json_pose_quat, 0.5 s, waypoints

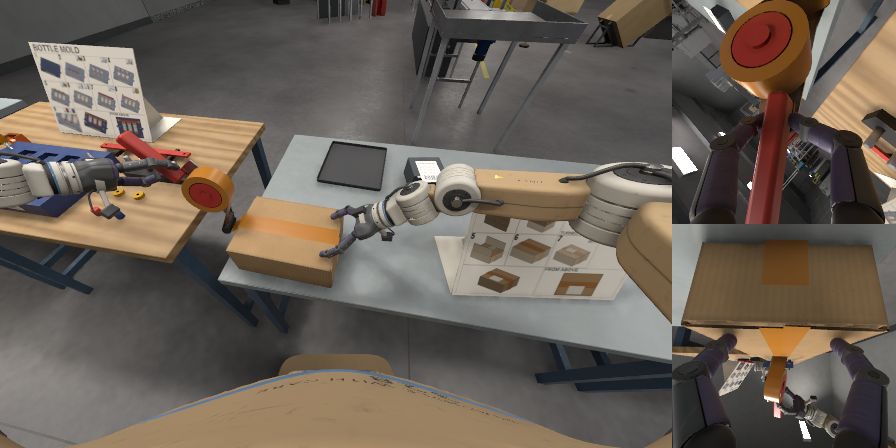R 432 16 118, 16 74 -66, -98 21 0, 104, tips 0 -60 146, 0 60 147. L 521 398 246, 66 -60 -44, 15 69 -71, 14, tips 0 11 142, 0 -20 148. Base. Head 0 52. Camera 96 2 591, 61 0 -79, 0 -100 0
{"right": {"position": [0.432, 0.016, 0.118], "rotation": [0.322, -0.572, 0.708, 0.262], "gripper": 0.104, "thumb": [0.000, -0.060, 0.146], "index": [0.000, 0.060, 0.147]}, "left": {"position": [0.521, 0.398, 0.246], "rotation": [0.358, -0.073, 0.846, -0.388], "gripper": 0.014, "thumb": [0.000, 0.011, 0.142], "index": [0.000, -0.020, 0.148]}, "base": [0.000, 0.000, 0.000], "head": [-0.001, 0.908]}

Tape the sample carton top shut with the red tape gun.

{"right": {"position": [0.431, 0.015, 0.108], "rotation": [0.318, -0.573, 0.711, 0.255], "gripper": 0.108, "thumb": [0.000, -0.064, 0.146], "index": [0.000, 0.061, 0.147]}, "left": {"position": [0.520, 0.393, 0.243], "rotation": [0.310, -0.147, 0.782, -0.520], "gripper": 0.000, "thumb": [0.000, -0.012, 0.130], "index": [0.000, 0.027, 0.117]}, "head": [-0.004, 0.909]}
